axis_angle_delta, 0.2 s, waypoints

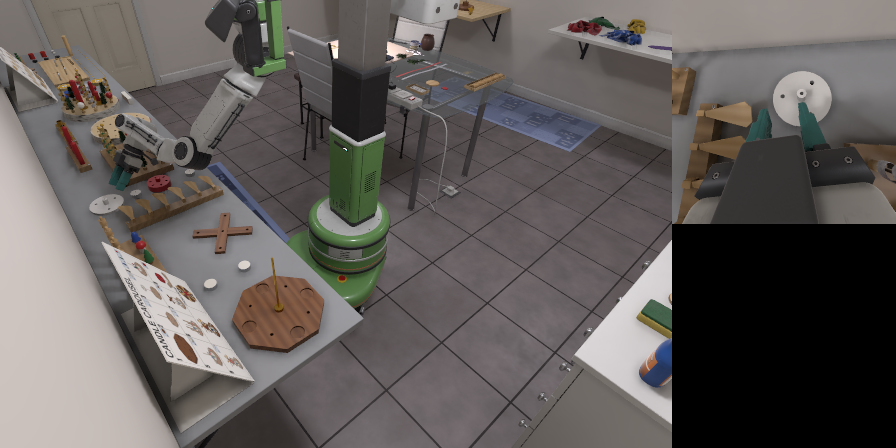R 773 -346 847, 69 13 -71, 19 -98 0, 41. Base. Camera 906 1107 1718, -48 -58 -66, -78 63 1

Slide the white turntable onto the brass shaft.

position: 1.1 -2.7 -0.8; rotation: 0.00 -0.98 0.18 1.9
base: 0.0 0.0 0.0
